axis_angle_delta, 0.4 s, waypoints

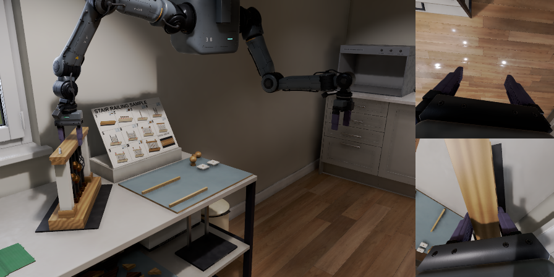R -18 -694 275, -1 0 -100, -58 -82 0, 54. L 550 331 276, 0 0 -100, 0 100 0, 94. Camera 1301 -1176 698, -71 64 -30, 67 74 0

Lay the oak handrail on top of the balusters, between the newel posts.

right position: 0.0 0.0 -0.1; gripper: 6.4
left position: 0.0 0.0 0.0
